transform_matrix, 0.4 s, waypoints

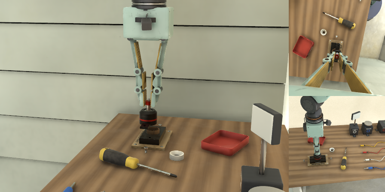R 732 -413 975, 0 0 -100, 1 100 0, 16. Camera -237 -620 1234, 94 21 -25, 22 -98 0
matrix: -1.000 0.009 0.005 0.732 0.009 1.000 0.000 -0.413 -0.005 0.001 -1.000 0.975; gripper: 0.016

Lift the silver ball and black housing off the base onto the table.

matrix: -1.000 0.008 -0.001 0.733 0.008 1.000 0.001 -0.349 0.001 0.001 -1.000 0.971; gripper: 0.010
